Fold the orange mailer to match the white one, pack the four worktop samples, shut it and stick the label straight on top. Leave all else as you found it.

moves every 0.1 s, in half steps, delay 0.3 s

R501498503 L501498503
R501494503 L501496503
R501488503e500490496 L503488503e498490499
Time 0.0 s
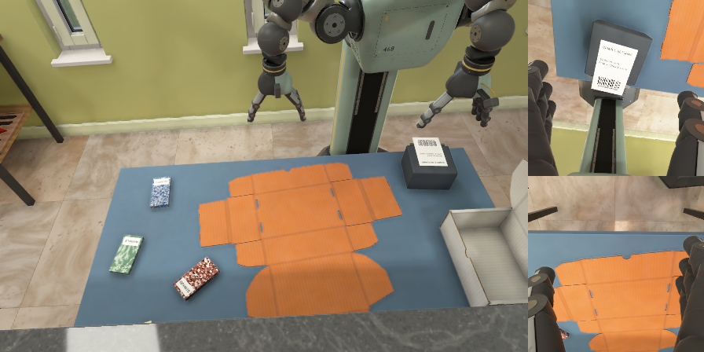C550 R503667450500600500599500513126t500425645i523574647m500574647r477574647e482577521 L612652422500600500401500488126t500576645i523426647m500426647r477426647e670572473

R504476502e500478496 L503478503e499480497
R504466502e500468496 L503468503e499470497
R501460503e501462498 L503460503e496464498
R501450503e503456499 L502450501e495456502
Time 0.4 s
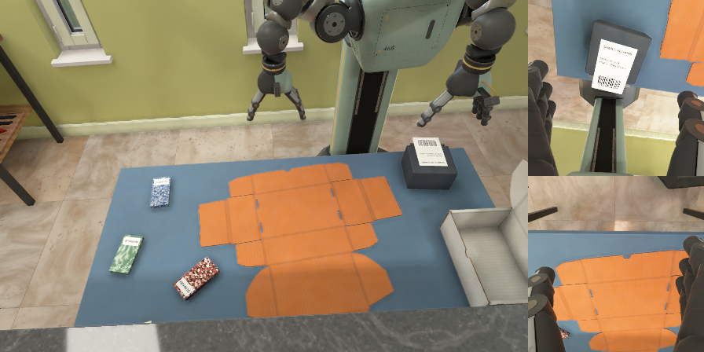C550 R503665450500600500599500513126t500425645i523574647m500574647r477574647e482574521 L612650422500600500401500488126t500576645i523426647m500426647r477426647e670569474

R501448503e503456499 L501448503e495456502
R501454503e502458496 L501454503e496458500
R501458503e500458496 L501458503e496460498
R503458503e500458496 L502460501e497460497
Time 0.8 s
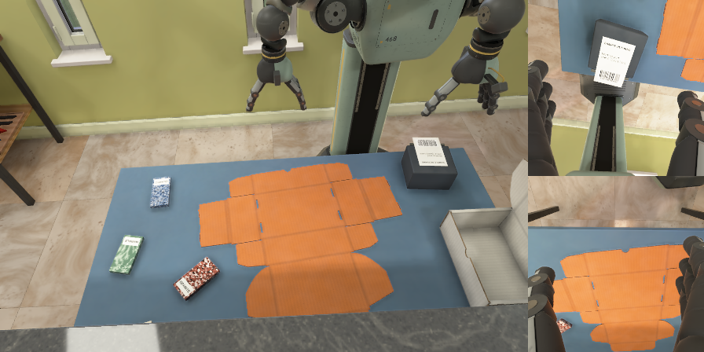C550 R503655450500600500599500513126t500425645i523574647m500574647r477574647e482565522 L612640422500600500401500488126t500576645i523426647m500426647r477426647e670560474

R504456502e500458496 L504458502e499460497
R502456501e500458496 L503456503e498460499
R501456503e501460498 L503456503e497460501
R501458503e501460498 L501458503e496460498
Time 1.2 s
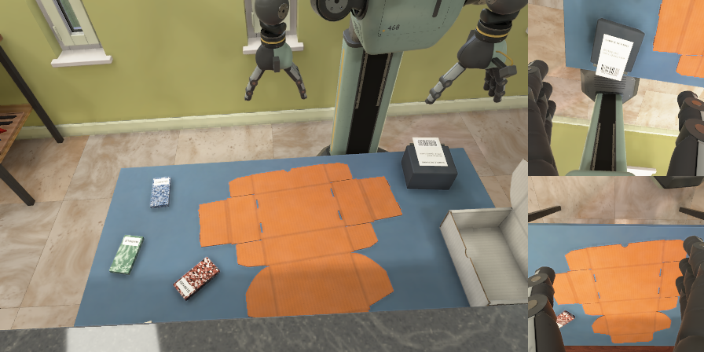C550 R503646450500600500599500513126t500425645i523574647m500574647r477574647e482556522 L612631422500600500401500488126t500576645i523426647m500426647r477426647e670551474

R503460503e500460496 L501462503e497462497
R503460503e500460496 L501460503e497460497
R501458503e499460497 L503458503e498460499
R501456503e499460497 L503456503e498460499
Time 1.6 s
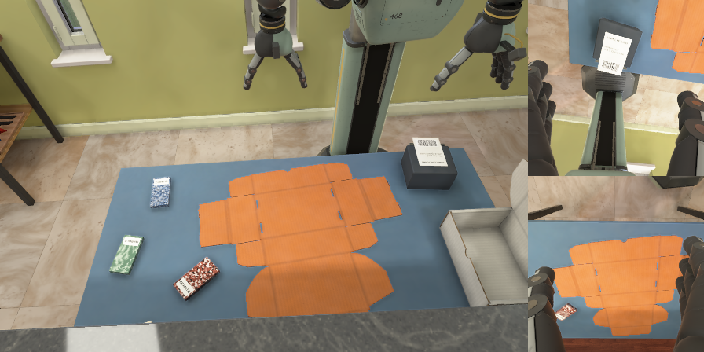C550 R503637450500600500599500513126t500425645i523574647m500574647r477574647e482547522 L612622422500600500401500488126t500576645i523426647m500426647r477426647e669542474

R503456503e500458496 L503458503e498460499
R503458503e500458496 L501458503e496460498
R501456503e500458496 L502456501e496460498
R501456503e500458496 L503456503e496460498
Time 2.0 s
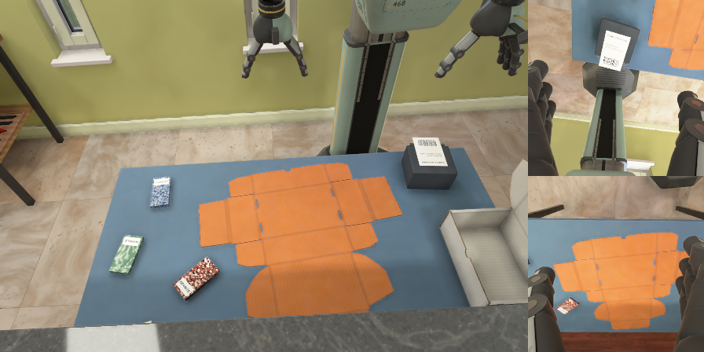C550 R503628450500600500599500513126t500425645i523574647m500574647r477574647e482538522 L612613422500600500401500488126t500576645i523426647m500426647r477426647e670533474

R502460501e500460496 L503460503e499462497
R503462503e500460496 L503462503e499462497
R503464503e496462494 L501466503e500464496
R501472503e494468493 L501474503e499470493
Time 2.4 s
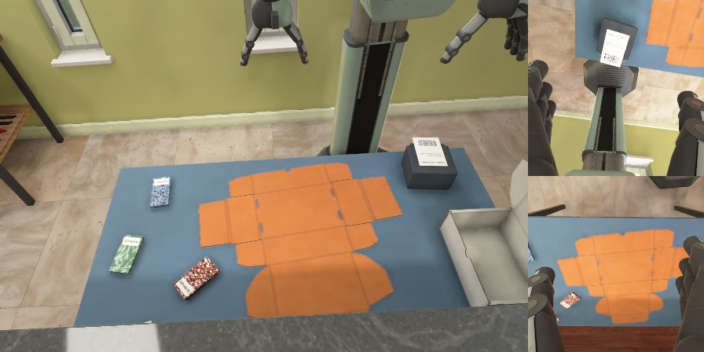C550 R503619450500600500599500513126t500425645i523574647m500574647r477574647e482529522 L612604422500600500401500488126t500576645i523426647m500426647r477426647e670524474

R501486503e496482494 L503486503e500484496
hold
hold
hold
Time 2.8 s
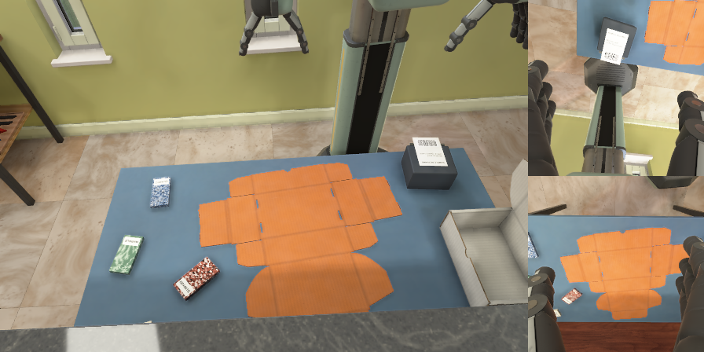C550 R503613450500600500599500513126t500425645i523574647m500574647r477574647e482523521 L612598422500600500401500488126t500576645i523426647m500426647r477426647e670517473

hold
hold
B500499500
B501494500
B502487501
